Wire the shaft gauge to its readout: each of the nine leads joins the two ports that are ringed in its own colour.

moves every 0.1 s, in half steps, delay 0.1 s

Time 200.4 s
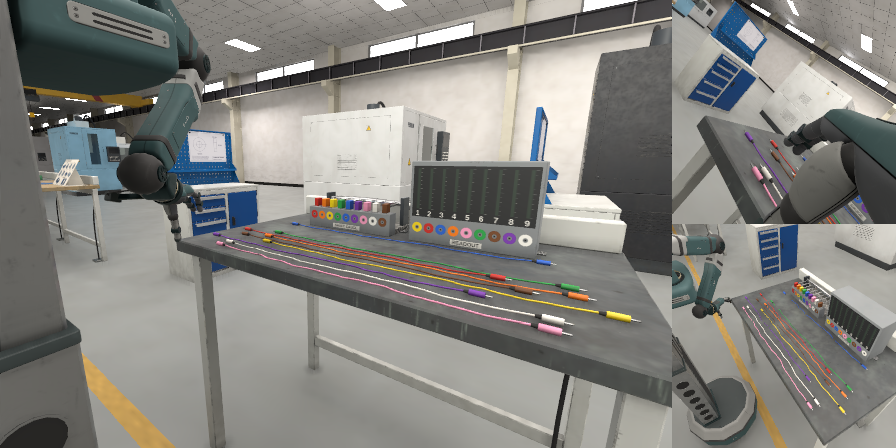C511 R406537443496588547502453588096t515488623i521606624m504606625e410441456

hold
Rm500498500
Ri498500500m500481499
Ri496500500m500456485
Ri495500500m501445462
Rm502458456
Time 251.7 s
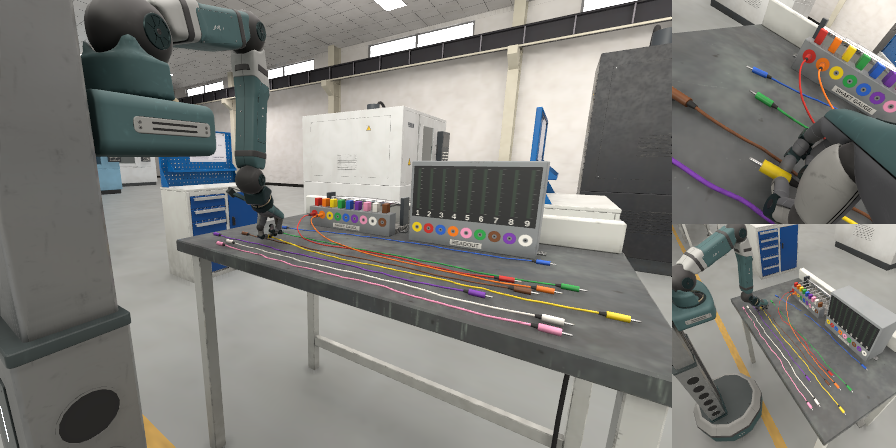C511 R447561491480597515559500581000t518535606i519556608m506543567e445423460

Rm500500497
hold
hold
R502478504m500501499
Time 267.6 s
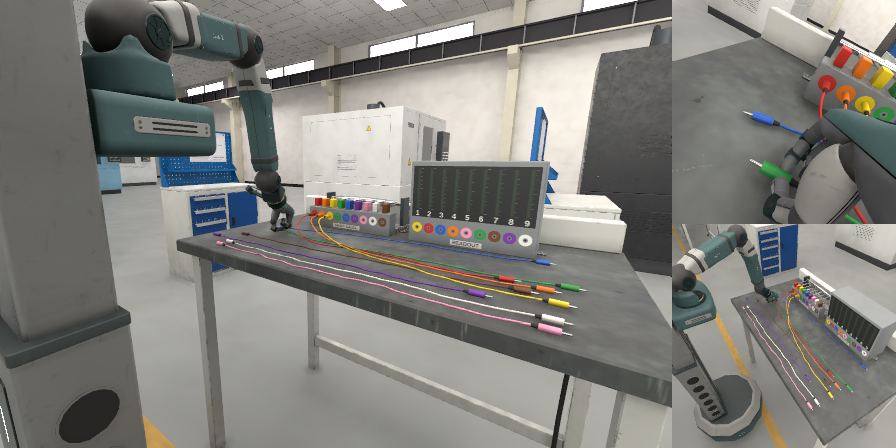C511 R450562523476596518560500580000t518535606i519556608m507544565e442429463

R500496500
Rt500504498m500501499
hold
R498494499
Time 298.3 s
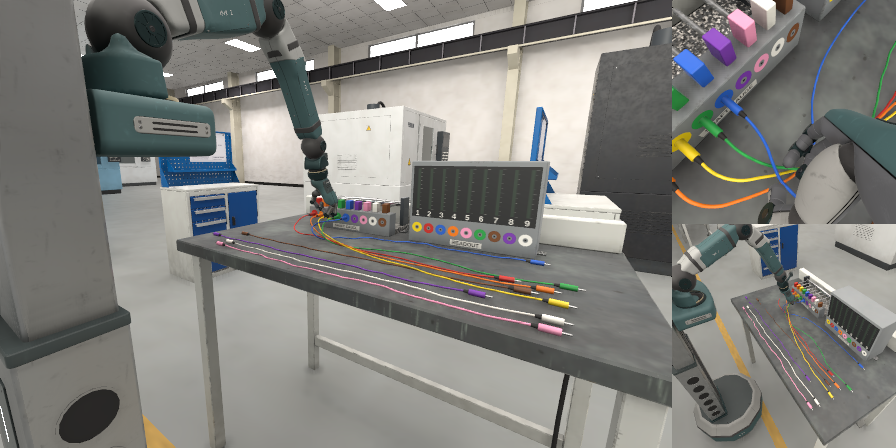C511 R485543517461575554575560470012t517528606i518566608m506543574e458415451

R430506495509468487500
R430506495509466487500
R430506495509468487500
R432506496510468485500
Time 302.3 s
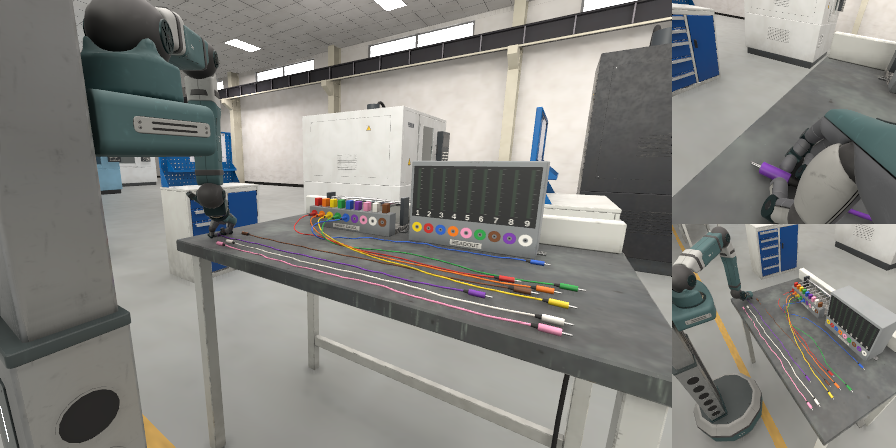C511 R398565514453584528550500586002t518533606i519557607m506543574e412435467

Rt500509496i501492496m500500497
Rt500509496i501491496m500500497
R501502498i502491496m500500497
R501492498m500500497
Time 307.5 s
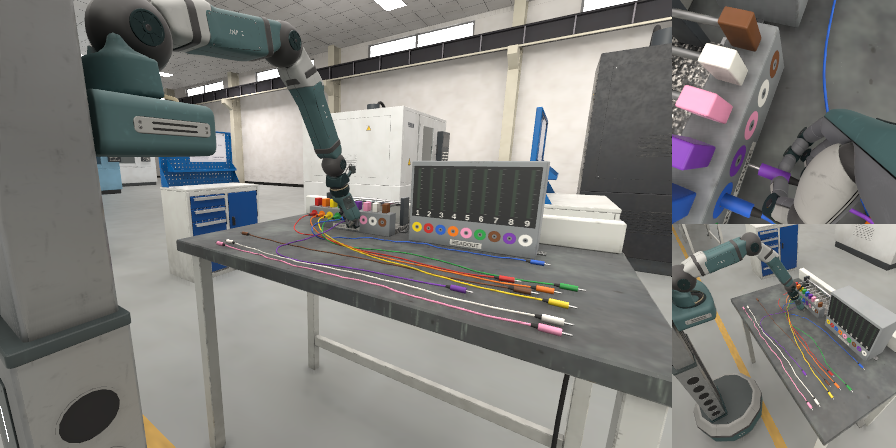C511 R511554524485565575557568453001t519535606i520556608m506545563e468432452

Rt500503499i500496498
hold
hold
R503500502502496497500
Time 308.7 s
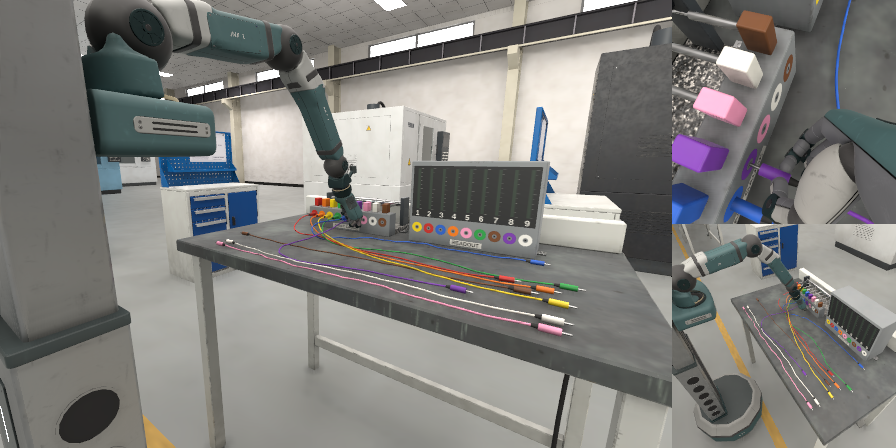C511 R512554526484564575560566456001t518534606i519556608m506545562e468434452

hold
hold
Rt502507497i502493496m500499502
R500498503t502511495i502490494
Rt502511494i502489493m500500501
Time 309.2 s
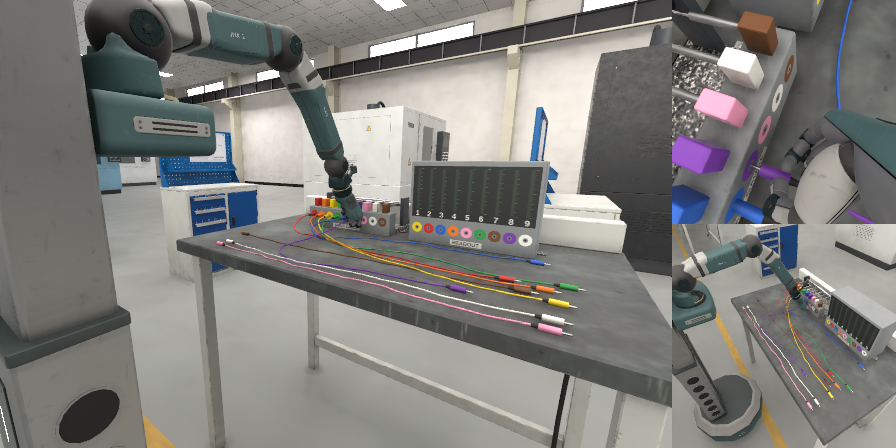C511 R513554526484564575560566456001t518534606i519556608m506545562e468434452

Rt502513493i502487492
Rt502516492i503484490
Rt502518490i502482487m500500499
R502498504t503520488i503480485
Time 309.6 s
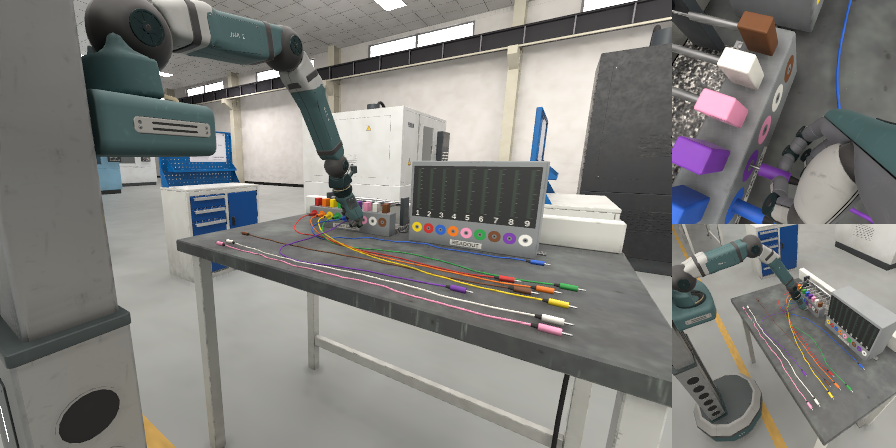C511 R513554526484564575560566456000t518535606i520556608m506545563e468434452

R504500505t503517490i504483488
R505500506t503515492i503484490
R504500508t503518490i504482487
R506500509t504520488i505480485
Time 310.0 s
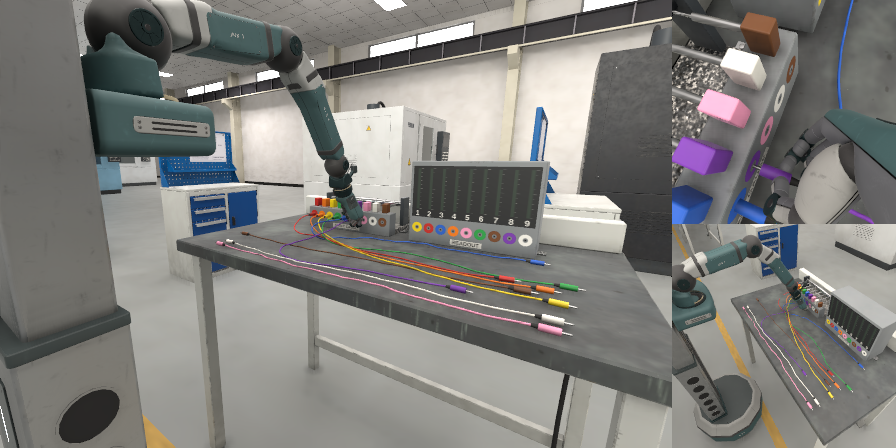C511 R513554527484564575560566456000t518535606i519556608m506545563e468435452

R506498512t504522486i505478483
Rt505525484i506477481
hold
hold
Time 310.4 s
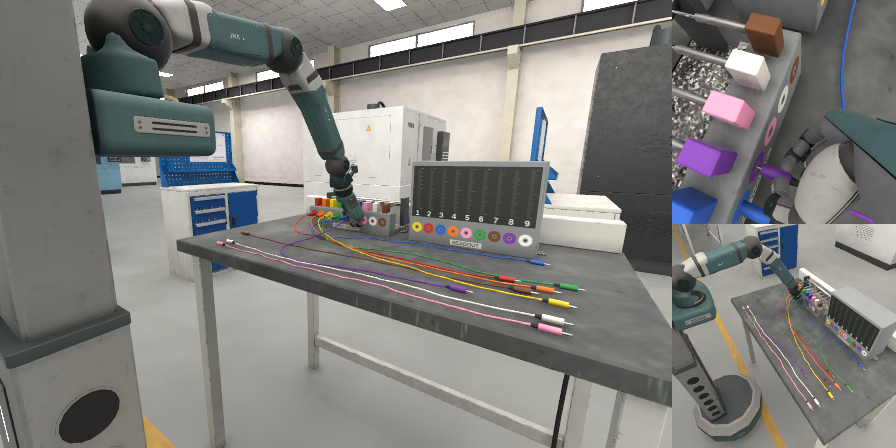C511 R513553527484564575560566456000t518536606i519556608m506545563e468435452

hold
R504500508
R508500510
R510498514
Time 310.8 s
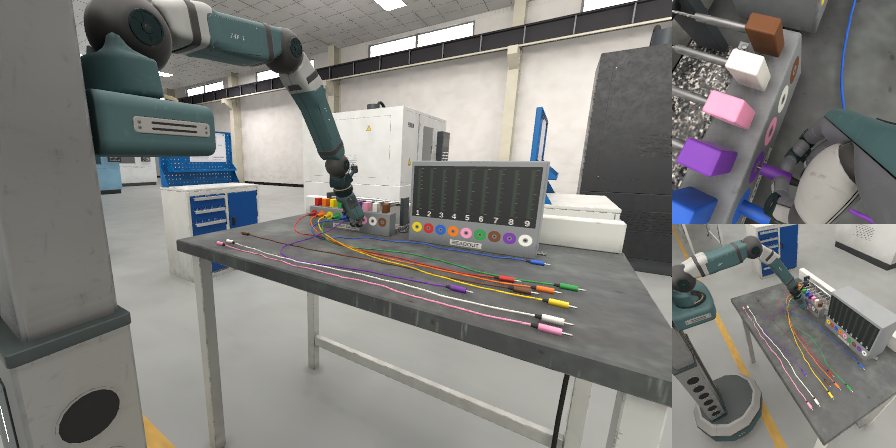C511 R513554528484564575560566456000t518536606i518556608m506545563e468436452

R512498518
R513496519
R513494519t505524483
R512494521
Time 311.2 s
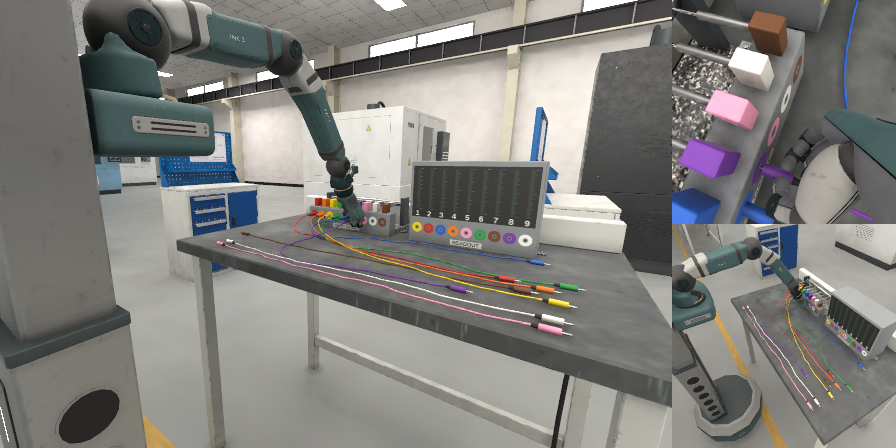C511 R514554528484565575560566456000t516536606i518556608m506545563e469437452

R510492517
R507494517
R506498519
R509500518
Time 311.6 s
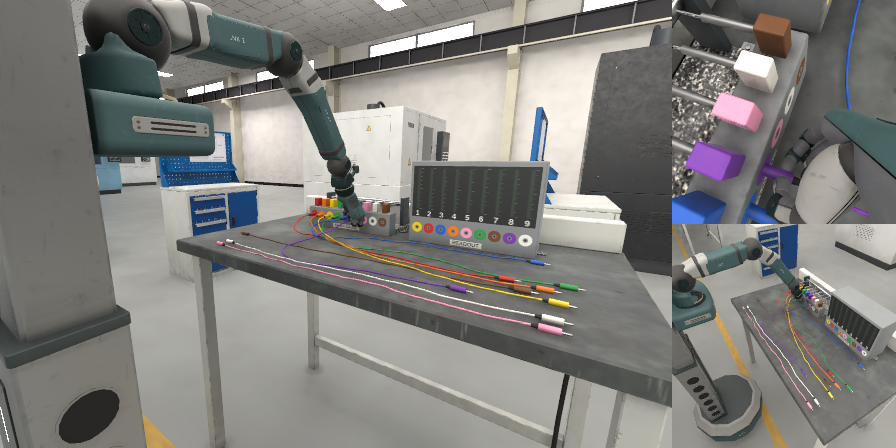C511 R514554529484565574560567455000t516537606i518557608m506545563e469437452

R510502517
R513500516
R512498514t504519489i505481487
R509498508t501507497i501493497
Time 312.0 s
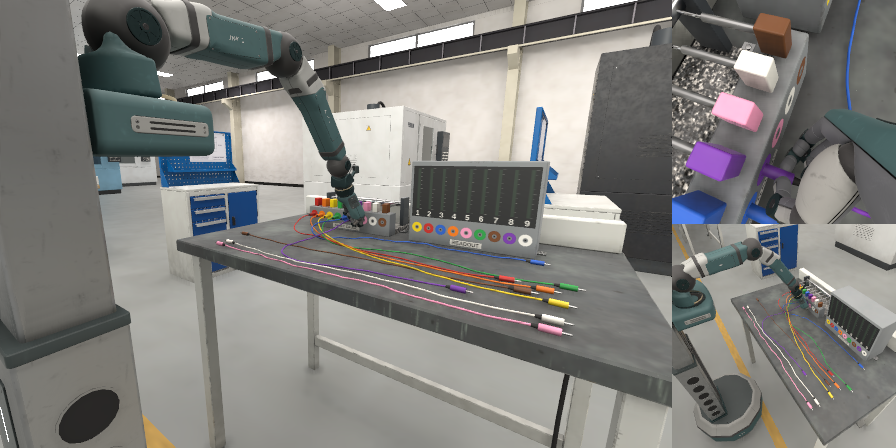C511 R514554529484565575560566455000t516536605i518556608m506545563e469438452

R503498502t500499500i500501500
R500500500t501497500i500503500
R497500500t501495500i499505500
Rt501491500i499510499m500499505
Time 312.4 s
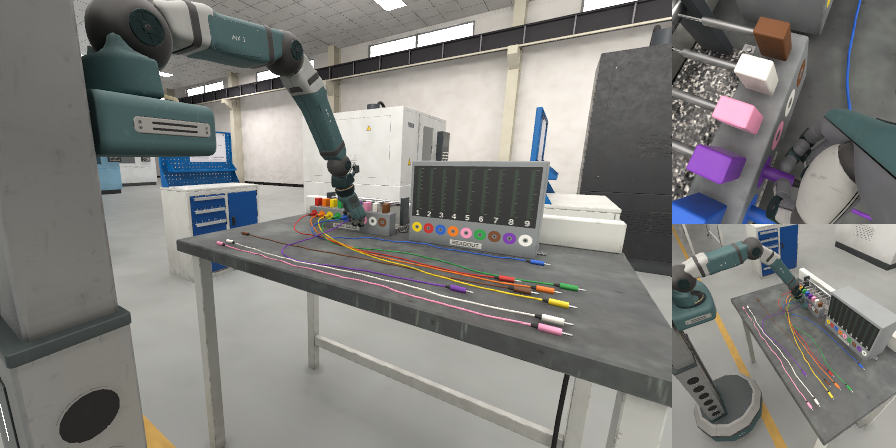C511 R515553529484564575560566456002t515535606i518558608m506545563e469437452

R498500499t501493501i499507499m500499506
Rt501498501m500500506
Rm500500506
Rm500500506
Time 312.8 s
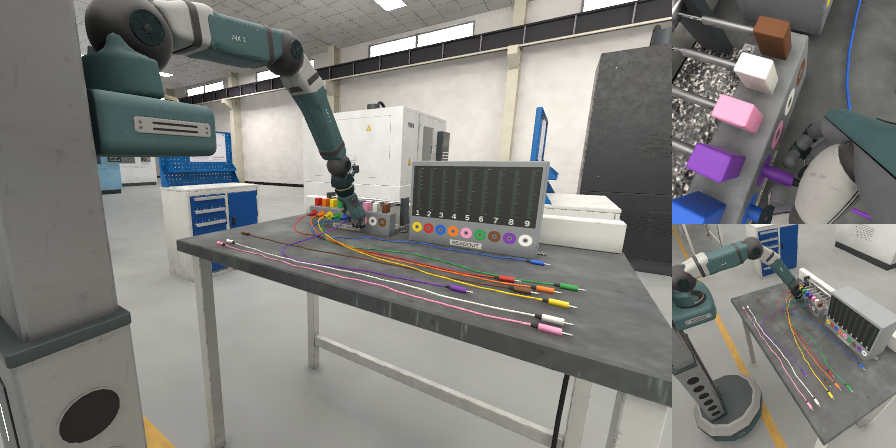C511 R515553529484564575560566456013t517527606i517566608m506544568e469436452

Ri500499500
R500498497
R500490483
R500478468500502500500
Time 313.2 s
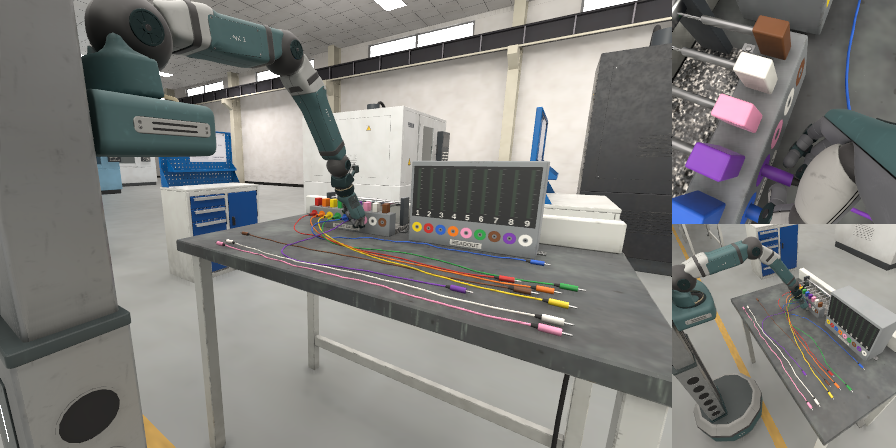C511 R514553529484564575560566456012t517528607i517566608m506544574e469436452

R493470458500504500500
R481466450
R463468445498496499500
R446472445498490496500
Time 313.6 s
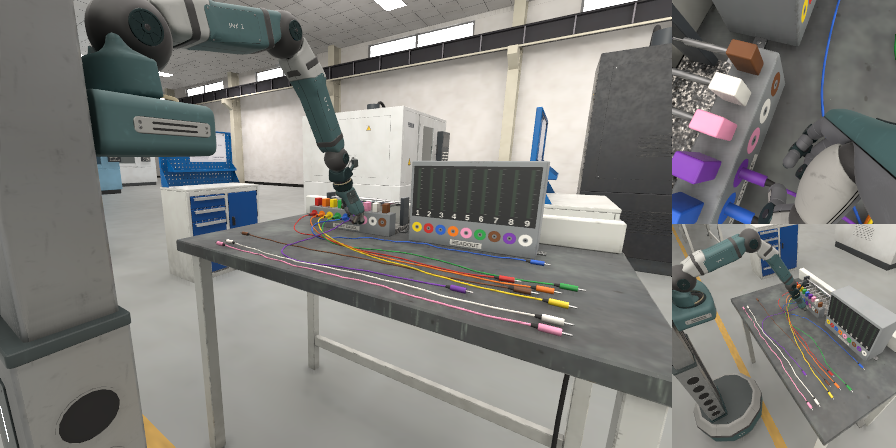C511 R513547520486564575560566455011t517528607i517565608m506544574e468426449

R434484454499482494500
R427494464497476493500t499494500i499506500
R427500471496474492500t498485505i498517507
R431502476497474491500t498481513i497525517
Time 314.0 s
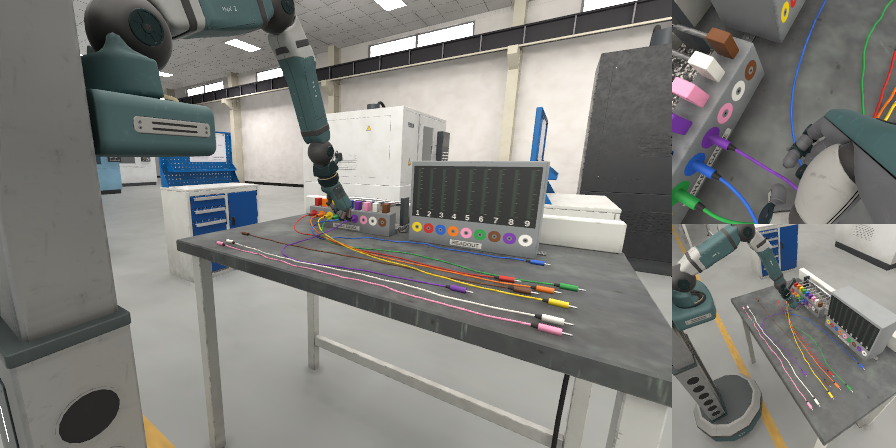C511 R499543509479566572568563462013t517527607i517567608m506544574e464414446

R432504479499474492500t501479516i499517515
R433506480497472491500t500486512i500508508
R435504481497472491500t501494505i501503502
R435504481499474492500t499498501
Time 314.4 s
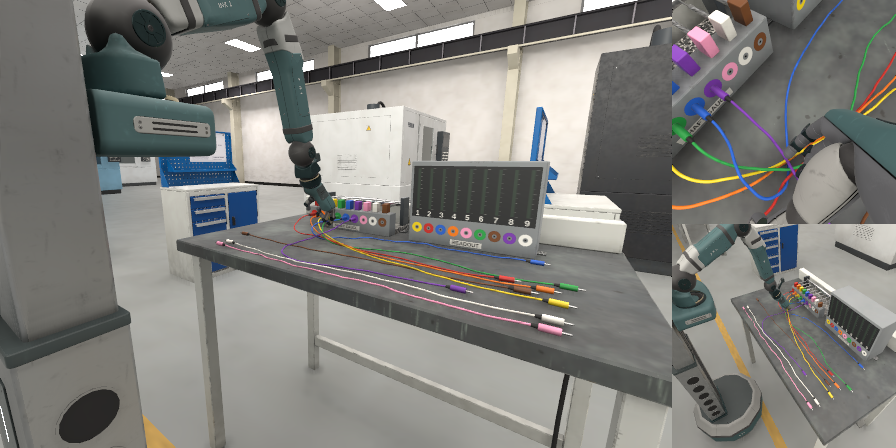C511 R484544503470569566579557476048t516503623i515590624m506544574e459410447

R436504480499474492500t500499500
R438504481499474492500
R438504484499474492500t500499500
R438504484499472492500t499500500
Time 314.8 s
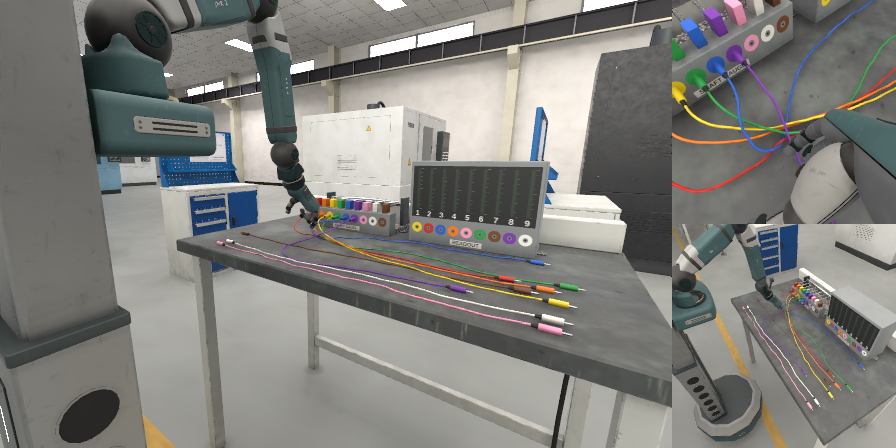C511 R470545498463572558586551492052t516502624i515593625m506544574e454409449

R439504482499472492500t499500500
R439504482499474492500
R439502482499474492500
R441502483499474492500
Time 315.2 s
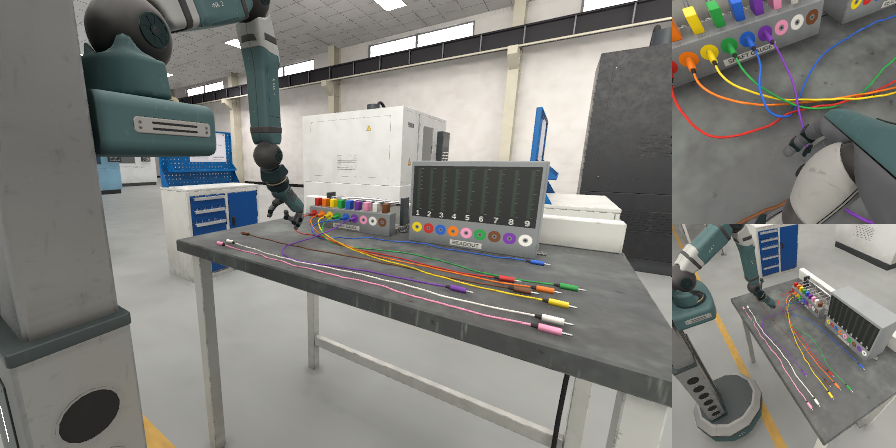C511 R457546494457576549589545509052t515501624i515593625m506544574e449408451

R441504483501474491500
R443504484501472491500
R444504483499472492500
R444504483499474492500
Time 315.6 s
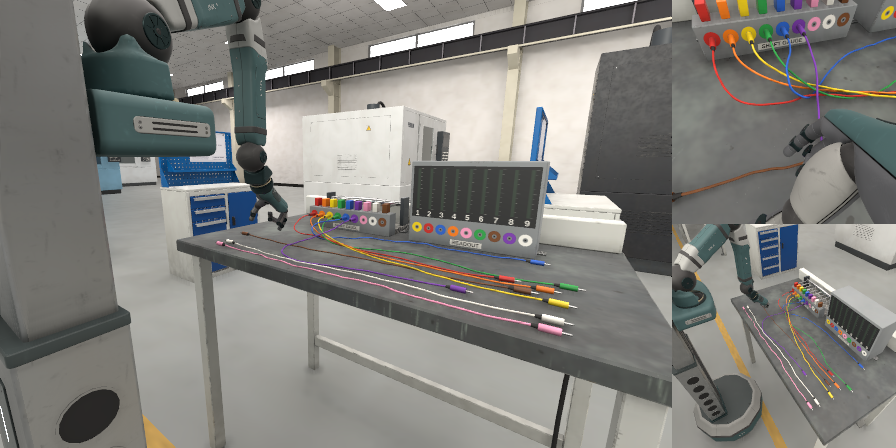C511 R445547489453579539588538528052t515501624i515593625m506544574e443408454

R445502484500474493500
R445502484501474491500
R444502486501472491500
R445504484501472491500
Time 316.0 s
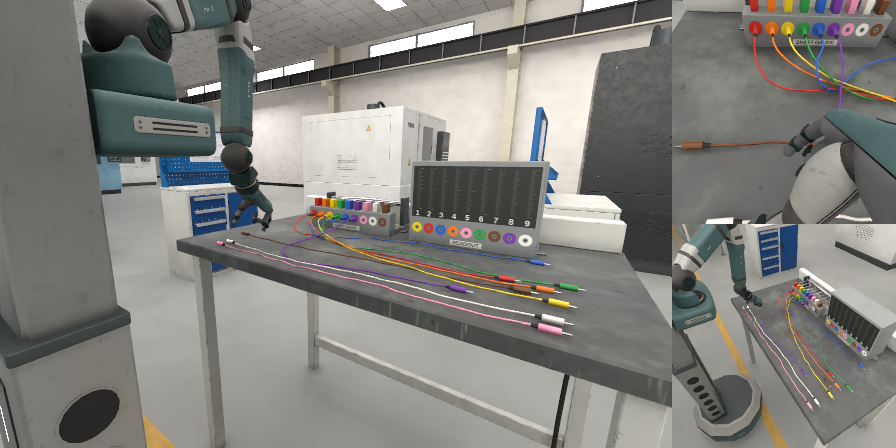C511 R433548485452582530583532545052t515501624i515593625m506544574e436409456

R447504485500474493500
R447502485500474493500
R449502486501474491500
R450502485503474492500
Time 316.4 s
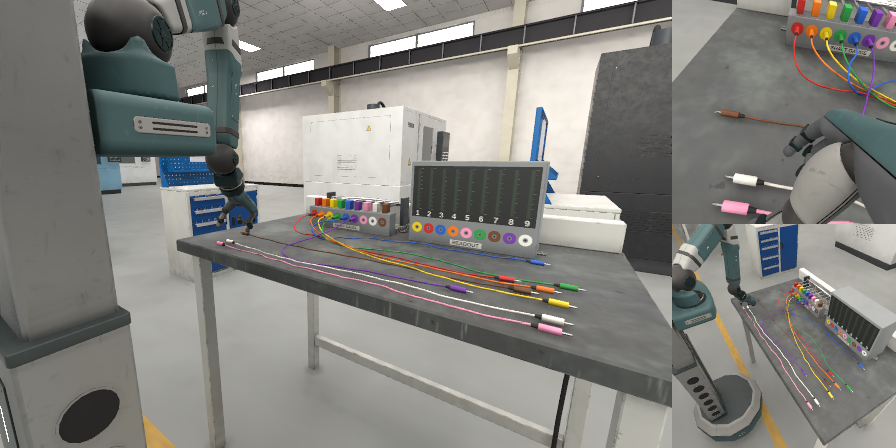C511 R422549481452586520574527562052t515501624i515593625m506544574e429410458

R451502486502474494500
R458504487502478494500
R467502492501482496500
R477500494501488496500
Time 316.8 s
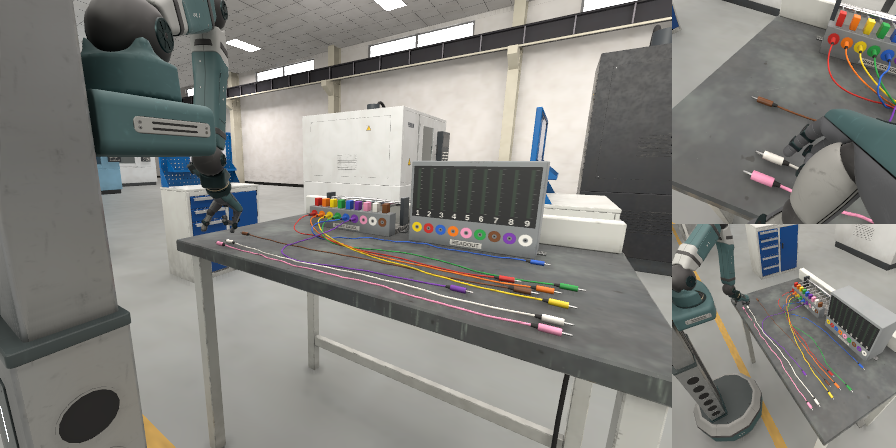C511 R412549477454588512562522575052t515501624i515593625m506544574e421411459

R488500496501494498500
hold
hold
hold
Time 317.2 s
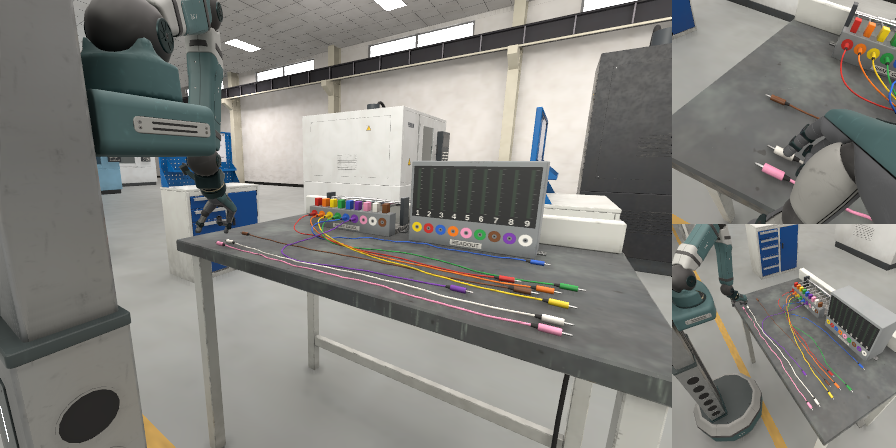C511 R409550476455589510558520579052t515501624i515593625m506544574e419411459

R500518500
R500536500
R502540501
R503534502498500499500
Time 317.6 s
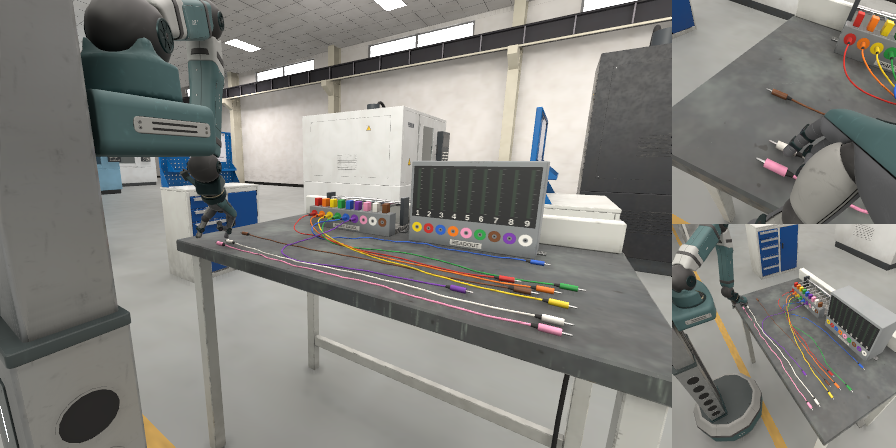C511 R409555476455589510558521579052t515501624i515593625m506544574e419415461

R509520511498498496500
R516508519t500503499i499495497
R516500511504502498500t501509494i500486483
R512496501508504499500t501513485i501487483
